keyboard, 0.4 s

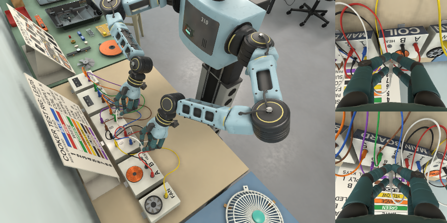R -160 772 582, -37 85 -37, 76 5 -65, 0, tips 18 -4 131, 19 8 131, -19 11 132, -19 -12 132. L -48 775 415, -41 87 -27, 50 -4 -87, 0, tips 19 7 130, 19 -6 130, -19 -12 131, -19 11 131. Base. Camera 912, 3 80 60, 100 -4 0

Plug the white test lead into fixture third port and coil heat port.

R> a3 f13 s6 k1 L> a4 f10 s2 j1
